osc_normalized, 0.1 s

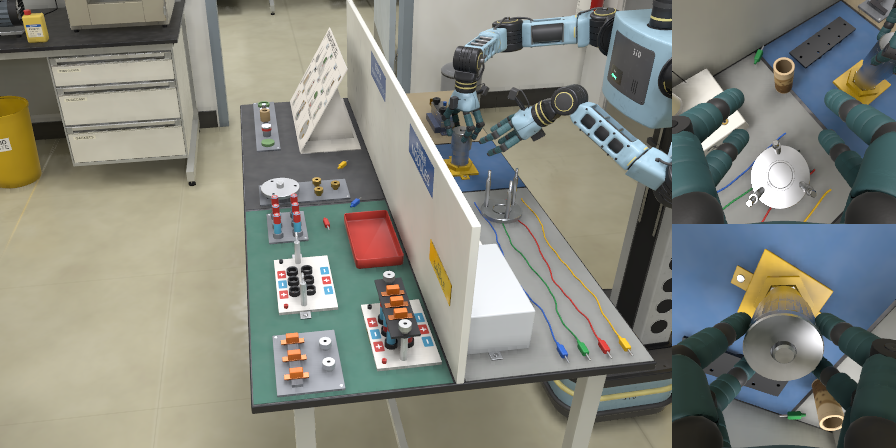R 523 -123 114, 0 0 -100, -47 88 0, 45, tips 20 -31 130, 19 30 131, -19 27 130, -19 -28 130. L 521 113 204, 58 -50 -64, -65 -76 0, 59, tips 19 38 131, 19 -38 131, -19 -38 131, -19 38 131. Base. Camera 1156 1644 980, -12 -84 -53, -99 16 -2

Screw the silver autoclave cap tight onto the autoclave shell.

[0.000, 0.000, 0.000, 0.000, 0.000, -0.112, 0.47, 0.000, 0.000, 0.000, 0.000, 0.000, 0.000, 0.000, 0.000, 0.000, 0.000, 0.000, 0.000, 0.000, 0.000, 0.000, 0.000, 0.000, 0.000, -0.06, 0.000, 0.000, 0.000, 0.000, 0.000, 0.000, 0.000, 0.000, 0.000, 0.000, 0.000, 0.000, 0.000, 0.000, 0.000]
